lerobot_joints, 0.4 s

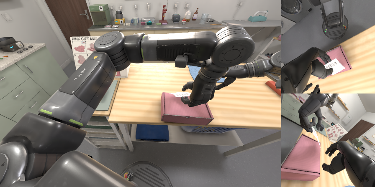R joints 78 35 -56 69 118 -80 -61, 548 -119 1016, -1 34 -94, -3 94 34, 34, tips 15 22 124, 24 71 125, 6 71 125, -10 40 66, -22 39 60. L joints 106 7 -83 92 98 -100 -66, 429 -17 1038, 58 32 -75, 66 35 67, 20, tips 15 -29 125, 23 -64 125, 6 -65 125, -10 -40 66, -21 -39 60. Torso joints 263. Base. Head 24 44. Camera 100 32 1352, 61 29 -74, 41 -91 -3
{"right_j1.pos": 78.1, "right_j2.pos": 34.9, "right_j3.pos": -55.6, "right_j4.pos": 69.3, "right_j5.pos": 118.4, "right_j6.pos": -80.4, "right_j7.pos": -60.7, "right_grip.pos": 36, "right_thumb_x.pos": 15.1, "right_thumb_y.pos": 22.2, "right_thumb_z.pos": 124.1, "right_index_x.pos": 23.6, "right_index_y.pos": 71.3, "right_index_z.pos": 124.9, "right_middle_x.pos": 5.9, "right_middle_y.pos": 71.3, "right_middle_z.pos": 125.2, "right_ring_x.pos": -10.1, "right_ring_y.pos": 40.1, "right_ring_z.pos": 66.3, "right_little_x.pos": -21.8, "right_little_y.pos": 39.3, "right_little_z.pos": 59.8, "left_j1.pos": 105.5, "left_j2.pos": 6.9, "left_j3.pos": -83.4, "left_j4.pos": 91.5, "left_j5.pos": 97.6, "left_j6.pos": -99.7, "left_j7.pos": -66.2, "left_grip.pos": 21, "left_thumb_x.pos": 15.0, "left_thumb_y.pos": -29.4, "left_thumb_z.pos": 124.7, "left_index_x.pos": 23.4, "left_index_y.pos": -64.3, "left_index_z.pos": 125.4, "left_middle_x.pos": 6.1, "left_middle_y.pos": -64.7, "left_middle_z.pos": 125.3, "left_ring_x.pos": -10.2, "left_ring_y.pos": -40.3, "left_ring_z.pos": 66.0, "left_little_x.pos": -21.0, "left_little_y.pos": -38.5, "left_little_z.pos": 59.7, "t1.pos": 263.4, "forward.pos": 0.0, "left.pos": 0.0, "turn_left.pos": 0.0, "pan.pos": 24.1, "tilt.pos": 44.0}

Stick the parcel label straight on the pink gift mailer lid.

{"right_j1.pos": 78.2, "right_j2.pos": 34.9, "right_j3.pos": -55.6, "right_j4.pos": 69.4, "right_j5.pos": 118.4, "right_j6.pos": -80.3, "right_j7.pos": -60.6, "right_grip.pos": 36, "right_thumb_x.pos": 14.4, "right_thumb_y.pos": 21.7, "right_thumb_z.pos": 124.3, "right_index_x.pos": 23.6, "right_index_y.pos": 71.5, "right_index_z.pos": 124.9, "right_middle_x.pos": 5.8, "right_middle_y.pos": 71.4, "right_middle_z.pos": 125.3, "right_ring_x.pos": -10.2, "right_ring_y.pos": 40.2, "right_ring_z.pos": 66.4, "right_little_x.pos": -21.5, "right_little_y.pos": 39.3, "right_little_z.pos": 59.8, "left_j1.pos": 104.9, "left_j2.pos": 1.8, "left_j3.pos": -83.1, "left_j4.pos": 82.5, "left_j5.pos": 95.1, "left_j6.pos": -98.9, "left_j7.pos": -81.8, "left_grip.pos": 21, "left_thumb_x.pos": 15.1, "left_thumb_y.pos": -29.7, "left_thumb_z.pos": 124.5, "left_index_x.pos": 24.4, "left_index_y.pos": -64.3, "left_index_z.pos": 125.3, "left_middle_x.pos": 6.1, "left_middle_y.pos": -65.1, "left_middle_z.pos": 125.3, "left_ring_x.pos": -10.3, "left_ring_y.pos": -40.2, "left_ring_z.pos": 65.8, "left_little_x.pos": -20.6, "left_little_y.pos": -38.6, "left_little_z.pos": 59.7, "t1.pos": 263.4, "forward.pos": -0.1, "left.pos": 0.0, "turn_left.pos": 0.0, "pan.pos": 24.1, "tilt.pos": 44.0}
